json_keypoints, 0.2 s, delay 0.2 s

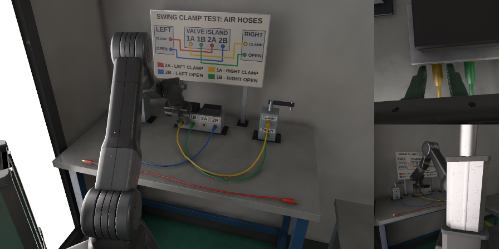R 529 505 900, 31 28 -91, 67 -74 0, 30. Base. Camera -45 -547 1562, 43 76 -49, 86 -50 -2
{"arm": {"points": [490.9, 471.1, 1008.6, 511.7, 523.6, 899.7, 545.5, 486.2, 899.8]}, "base": [0.0, 0.0, 0.000]}

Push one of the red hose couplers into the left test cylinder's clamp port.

{"arm": {"points": [484.5, 465.0, 1021.0, 504.9, 517.3, 912.0, 538.8, 480.0, 912.1]}, "base": [-0.2, -0.2, 0.000]}
